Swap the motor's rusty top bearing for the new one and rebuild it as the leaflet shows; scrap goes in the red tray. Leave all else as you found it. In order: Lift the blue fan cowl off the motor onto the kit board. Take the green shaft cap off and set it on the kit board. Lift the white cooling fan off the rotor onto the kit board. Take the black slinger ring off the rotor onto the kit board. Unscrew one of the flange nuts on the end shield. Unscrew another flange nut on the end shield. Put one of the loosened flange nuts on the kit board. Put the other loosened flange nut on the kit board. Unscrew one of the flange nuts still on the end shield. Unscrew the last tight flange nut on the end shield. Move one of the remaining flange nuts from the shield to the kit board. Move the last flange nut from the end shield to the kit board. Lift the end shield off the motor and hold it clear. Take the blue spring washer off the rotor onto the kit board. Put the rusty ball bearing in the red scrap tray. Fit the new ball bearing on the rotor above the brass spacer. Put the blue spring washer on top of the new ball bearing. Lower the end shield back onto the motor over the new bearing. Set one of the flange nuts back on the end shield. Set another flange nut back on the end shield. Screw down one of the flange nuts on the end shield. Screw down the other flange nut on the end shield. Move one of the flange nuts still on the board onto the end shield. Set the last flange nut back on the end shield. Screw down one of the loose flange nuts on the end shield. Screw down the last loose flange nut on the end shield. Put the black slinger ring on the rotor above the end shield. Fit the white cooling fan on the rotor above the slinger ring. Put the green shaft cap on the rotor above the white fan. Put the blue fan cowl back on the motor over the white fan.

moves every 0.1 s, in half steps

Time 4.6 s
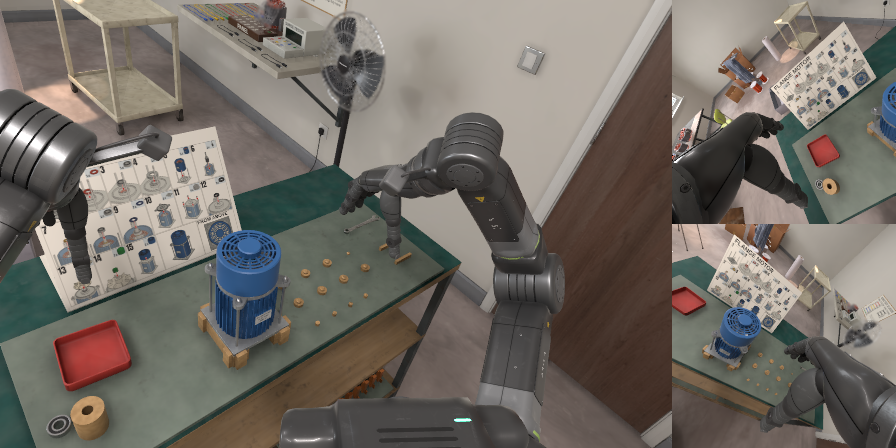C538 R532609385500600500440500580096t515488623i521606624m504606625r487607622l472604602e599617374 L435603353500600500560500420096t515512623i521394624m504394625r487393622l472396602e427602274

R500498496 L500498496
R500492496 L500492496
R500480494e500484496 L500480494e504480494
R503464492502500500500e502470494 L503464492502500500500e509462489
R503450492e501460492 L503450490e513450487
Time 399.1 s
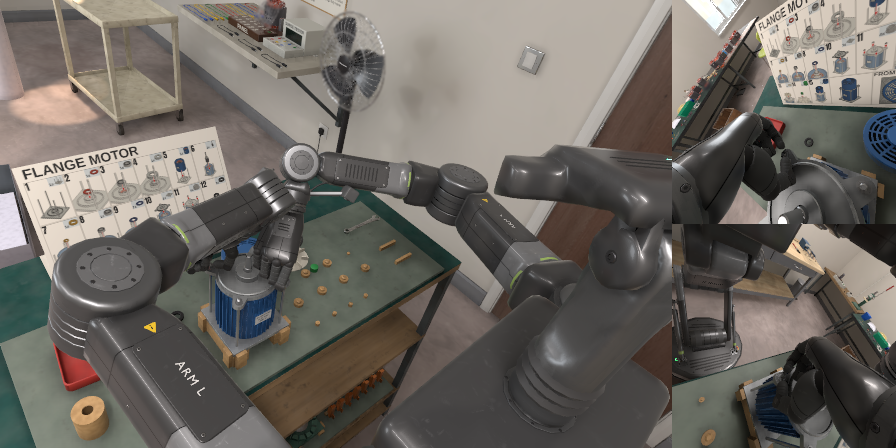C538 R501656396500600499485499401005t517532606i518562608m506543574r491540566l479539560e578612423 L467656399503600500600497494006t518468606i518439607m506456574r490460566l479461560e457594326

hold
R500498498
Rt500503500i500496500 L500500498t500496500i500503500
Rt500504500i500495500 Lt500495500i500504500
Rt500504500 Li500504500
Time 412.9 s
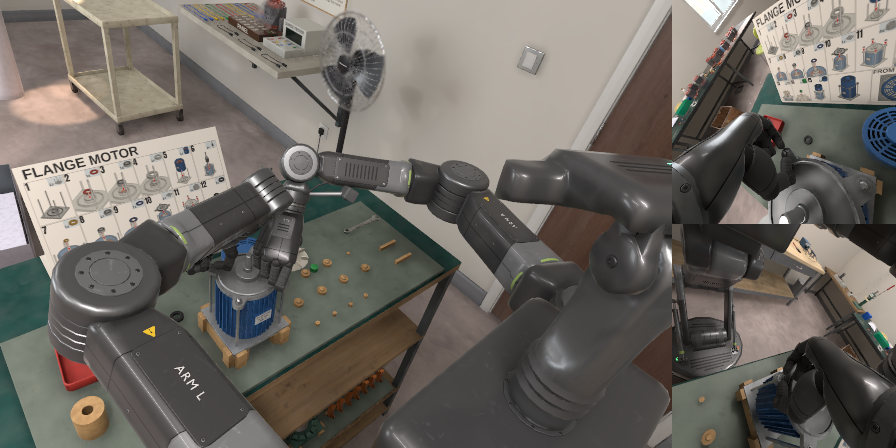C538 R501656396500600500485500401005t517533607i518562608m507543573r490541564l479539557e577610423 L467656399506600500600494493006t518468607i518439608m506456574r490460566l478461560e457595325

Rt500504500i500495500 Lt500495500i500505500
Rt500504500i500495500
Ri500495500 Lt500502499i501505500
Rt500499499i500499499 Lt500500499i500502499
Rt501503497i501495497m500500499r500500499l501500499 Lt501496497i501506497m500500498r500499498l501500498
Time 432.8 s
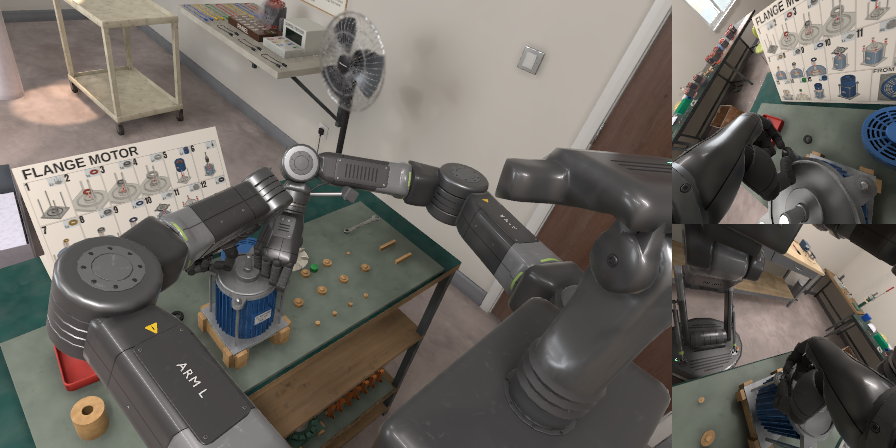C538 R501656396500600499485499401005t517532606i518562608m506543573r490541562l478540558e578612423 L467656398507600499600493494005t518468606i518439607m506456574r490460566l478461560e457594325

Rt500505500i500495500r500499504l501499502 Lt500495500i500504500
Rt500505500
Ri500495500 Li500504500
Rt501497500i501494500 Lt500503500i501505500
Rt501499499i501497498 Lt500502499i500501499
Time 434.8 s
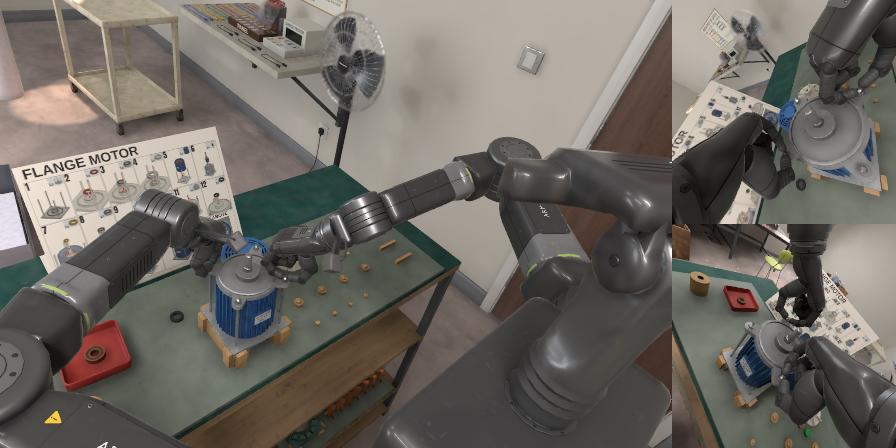C538 R502656398494600503407493537000t516535606i519556608m507545564r490542557l478541552e596596426 L466656400500600502471501404001t519465606i519443608m507455565r490457557l478459552e441602301

R502502496500578500500 L502502498504578496500m500500498r499500499l500499499
R500502494498586498500t504508496m500501499r499501499l500500499 L502504498504586496500
R500502494496598496500e396494474 L502504498502598496500e534536573
R498502494496602496500 L504502498502604494500
R497502492496596496500e403484460 L504502498500598496500
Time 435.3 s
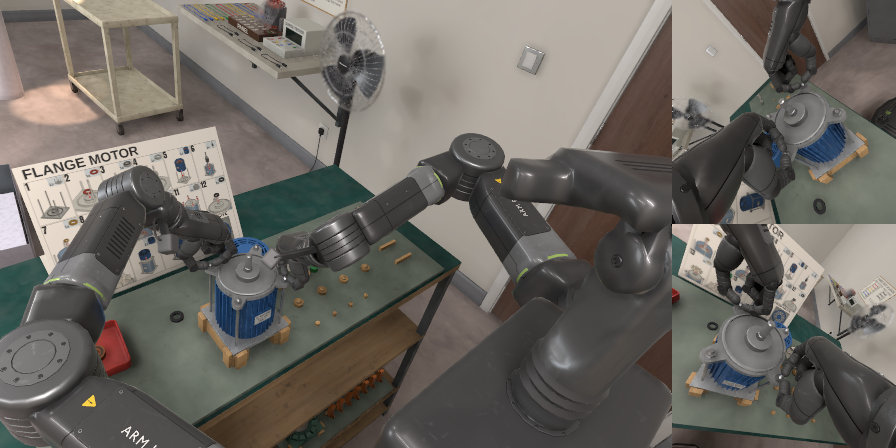C538 R504656398498600503462497592000t514535606i519554607m507546563r490543556l478541551e576596421 L467656400505600503412506454000t519465606i520444608m507455563r489457556l478458551e448612314

R497502492494590498500e419458456 L504504498498590498500
R495500492496574498500e435452457 L504504498498574500500
R492498493498540498500e464468473 L504504498498540500500
R492498495t505507497i501493496 L504504498498514500500
hold
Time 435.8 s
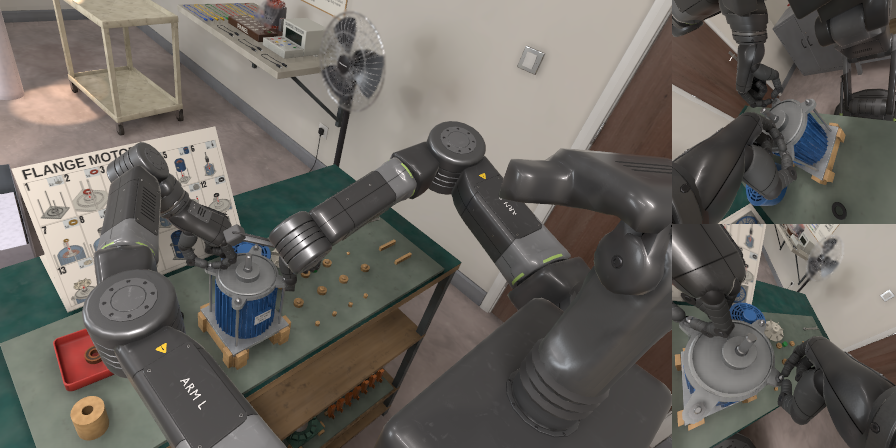C538 R504656397500600500510500600000t513537605i519554607m507546563r490543556l478541551e564588414 L467656400507600500400507501001t521465606i520443608m507455563r489457556l478458551e461611332

hold
R492498495500492500500 L502502498500492500500t497494498i500507496
R492498497502480500500t506504499i501496498m500500502r500499502l501500501 L502504498500480500500t499498499i500503498
R490498497504452500500t505499500i500502499m500498506r501497504l501499503 L500504500500452500500t500501500i500499500
R490498497506424500500t504495501i499507500m500499507r500498508l501499505 L498502500498424500500t501501500e431508414
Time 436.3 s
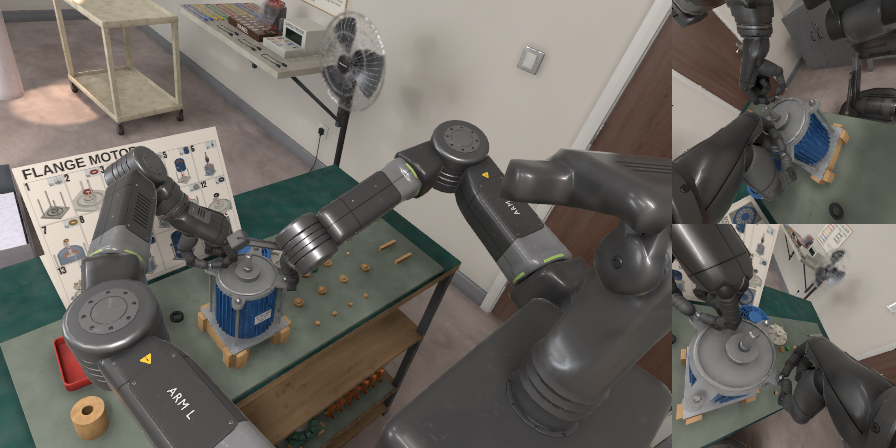C538 R504656397500600501494499600000t513538605i519554607m507545565r490542558l478541552e567588415 L467656400506600502401506486002t520466606i519444608m507455563r489457556l478458551e456612326

R490500497506406502500t504494502i499508501m500499508r500499505l500499504 L498500498498406500500t500502501i500497501
R492498497508396505500t506495502r500500503e590496533 L498500496498394502500t500503500i500496501e436480395
R498498498506398504500t504497501m500499504r500500502l500500502e598500530 L500498494498398502500
R502498500504406502500t504497501m500500502r500500502 L502498494498406502500i500497500
R502498500502414502500i500499500r500500502l500500502 L502498498496414502500t500499500i500499500
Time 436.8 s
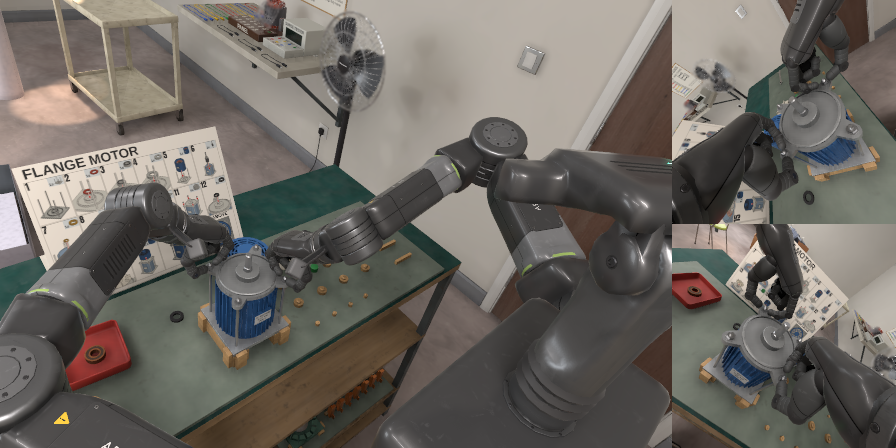C538 R502656398496600504422494562006t519531606i518562608m507543573r490540564l478540557e588587423 L466657400502600503445503416007t521469606i520440608m507455563r489457556l478458551e442606303

R498500498500418502500t499500500r500500502e569506511 L500498498496418502500i500498500m500501502r500501502l500501501e499422484
R496500498500422500500t498502500i500501500l500500501e548488502 L498498496496422502500t499499500i499499500m500501504
R498500498500424500500 L498498494494424502500m500501505
R498500498500430500500 L500498496494432500500r500500502l501500501e513476519
R498500500500438500500l501499501 L500498498496438500500t499500500m500500502r500501503l501500501e506508521
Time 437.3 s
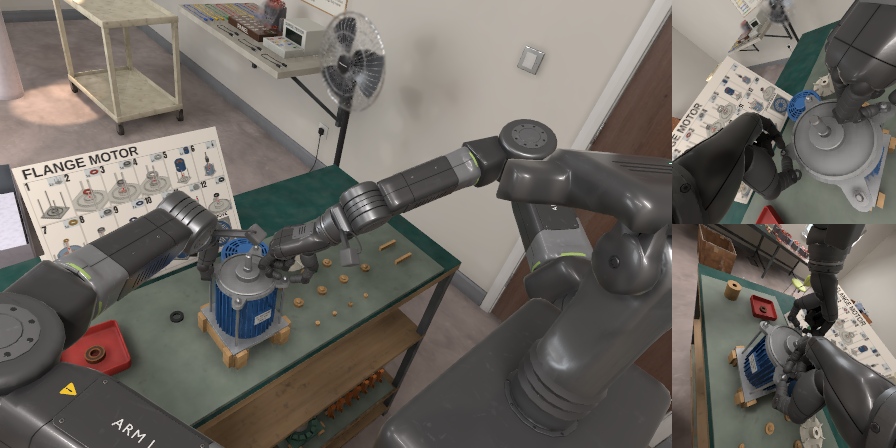C538 R502656397494600500400494498005t518532607i518561607m507544574r490540566l478540558e600586424 L466656399500600498510498400006t520468606i519438608m507456568r490458558l478459552e444591303

R496500500500442500500i500502502e503530508 L500498498496440498500t499500500m500500503r500501504l501500501
R498500498500450500500i499502502 L498498498496448500500t499500500r500501503l500500502
R500500496498468500500e503544510 L500496498498468500500
R502500496500488500500i499503502 Lt499500500m500500502r500500502
L500498496m500500503l500500502
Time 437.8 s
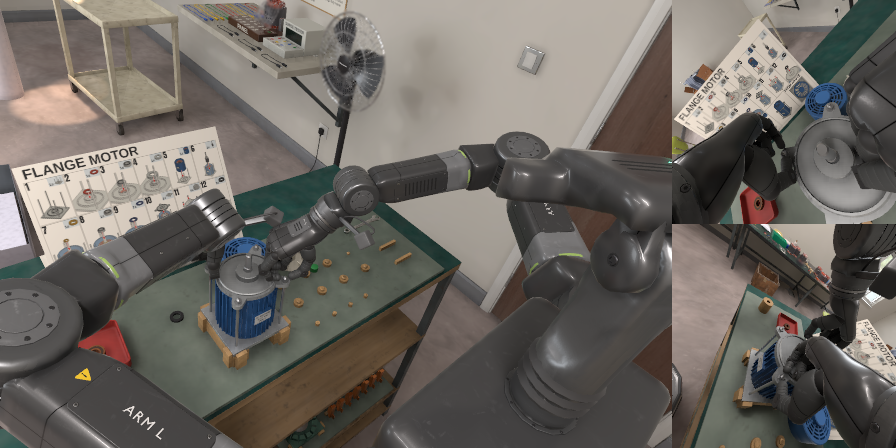C538 R501656397493600497407493465005t518532607i518561608m507544574r490540566l479539559e600593425 L466656400502600496543496410006t519468606i519438608m507456571r490459563l478459555e446591307

Ri499503502 Lr500500502l501502503
Li499500500m500500502r500500502l501502503
Ll501501503
Rt500504500i500497501 Lt499496500i500504500m500500501r500500501
Rt500505500i501495500 Li501505500
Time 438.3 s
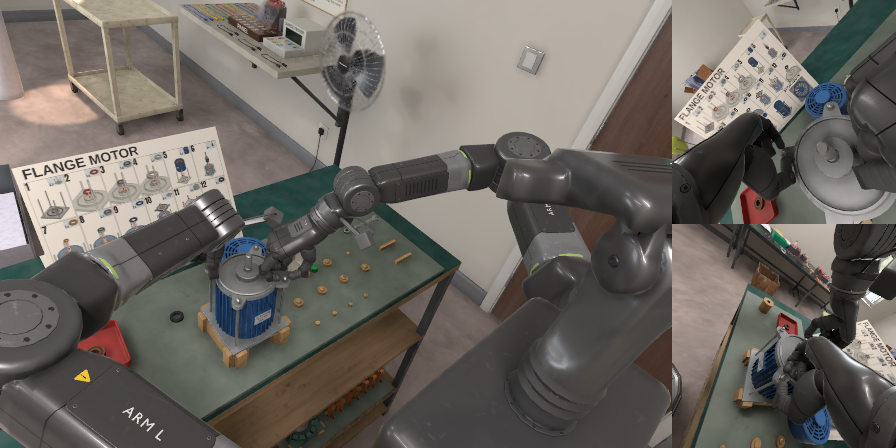C538 R502656397493600498407493465004t518533607i518561608m507544574r490540566l479539559e601593425 L466656399502600496543496410005t518467606i518439608m507457574r490459565l479461559e446591307

Ri501495500 Lt500496500i501505500
Rt500498500i501495500 Lt500502500i500505500
Rt500498499i500499499 Li500501499
Rt500502498i500496498m500500499r500500499l500500499 Lt501498498i501504497m500500499r500500499l500500499
Ri500497498m500500497r500500497l500500498 Lt501494497i501506496m500500497r500500497l500500497
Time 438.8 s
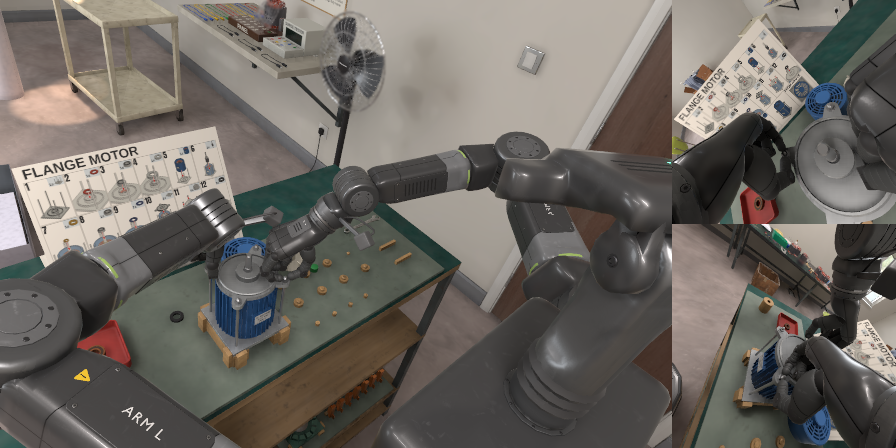C538 R501656397494600498407493465001t518534606i519556607m507544574r490540566l479539559e600593425 L466656399502600496543496410002t517466606i519443608m507457574r490459566l479461559e446591307

Rt500504499l500500497 Lt501493497i501507496l501500497
R502500498500506500500m500500497r500500497 L502498496500506500500i501508496m500500497r500500497
R502500498500526500500i501497499m500500497r500501498l500501498e497464492 L502498498502526500500t501494497m500500497r500500497l501499498
R502500498500546500500r500501498 L502498498504546500500m500500497l501499498e490504479
R502500496500554498500t501504499i501496499r500501498e487438483 L502498498506554500500m500500497r500500497l500500498
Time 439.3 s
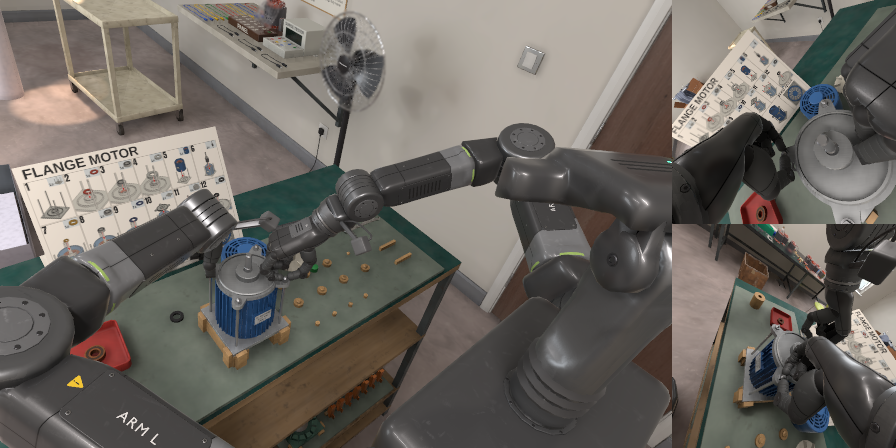C538 R501656397493600499402493481000t517535606i519556607m507544569r490541562l478540555e600587424 L466656400501600497528497404000t518465605i518443608m507456569r490459561l479460555e444592304

R504502496500558498500 L504498498504558500500t500494498m500500497r500499497l500500498
R504502496502564500500 L504498498504566500500
R504502498502572500500 L504500498506574500500m500500497r500499497l500499498
R502502498500578500500t502504498i500496498m500500499r500500499l501500499e454504496 L504500500508576499500i502508495m500500497e492570497
R502502498500582500500 L504500498506580496500
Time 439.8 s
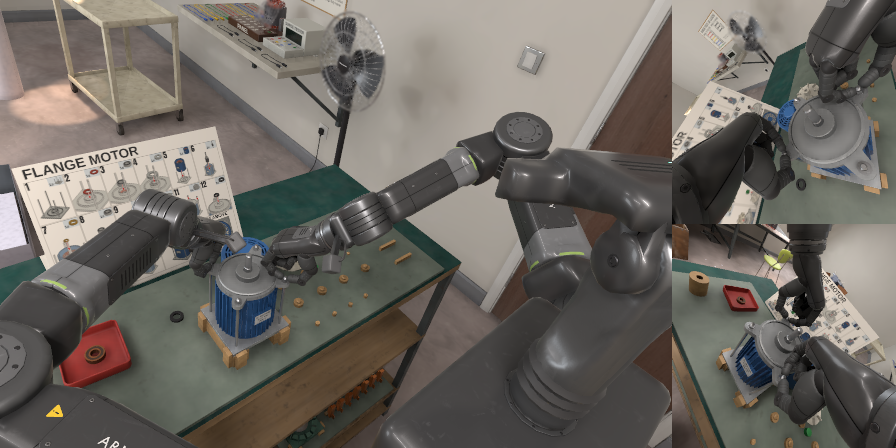C538 R502656398494600502408494538000t517535606i519556608m507544568r490541561l478540555e594583422 L466656400500600501470501405000t518465606i518443608m507456565r490459557l478459552e442601301

R502500498500584498500t502506497i501495497m500500498r500501498l500500498e421490482 L502502498506584496500t500493497i502509495m500499498r500499499l500499499
R502500496498590498500 L502502498504590496500
R500500496496602496500t502508497i501494497m500500497r500501498l500501498e396492466 L502502498502602494500
R500500494496606496500 L504502498502606494500
R500500494496600496500m500501498r500501498e411504463 L504502498502600496500
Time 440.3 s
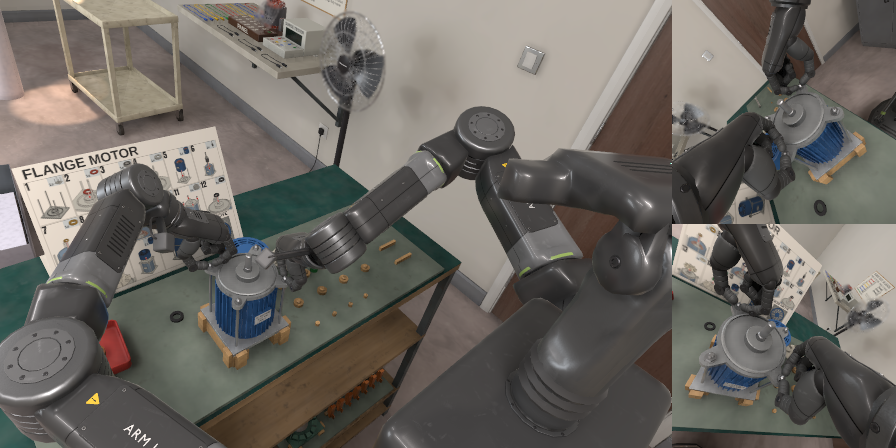C538 R503656398498600503466497594000t516535606i519555607m507544565r490542558l478541552e573581416 L467656400506600503410506458000t519465606i519444608m507455563r490458556l478458551e449612316

R500500494494588498500 L504504498500590500500
R500500496496562500500t504508496i501494497m500501498r499501498l500500499 L504504498498564502500
R500500496498530500500 L504502498498530500500
hold
hold
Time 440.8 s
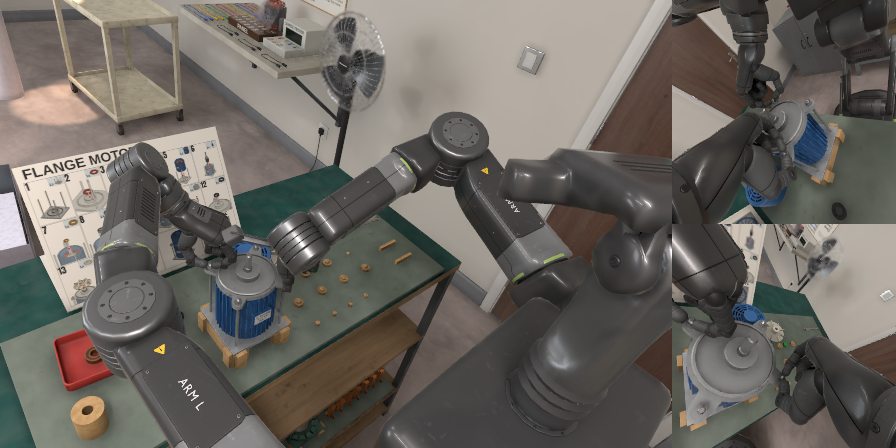C538 R503656397500600500510500599000t515535606i519556608m507545563r490543556l478541551e563583412 L467656400507600500400507501001t520465606i519443608m507455563r490458556l478458551e461611331

Lt497493497i501508496r500499499
R496498498t502503499i500497499 Lt498497499i500504498
Rt500499500i500501500 L502500500t500501500i500499500r500501500
R498492498 L502494500r500501500
R500474500500498500500t500498500i500502500 L498476500500498500500t500502500i500498500
R506456504502492500500t500497500i500503500e520472500 L490458499500494500500t500504500i500495500m500500502r500500502l500501501
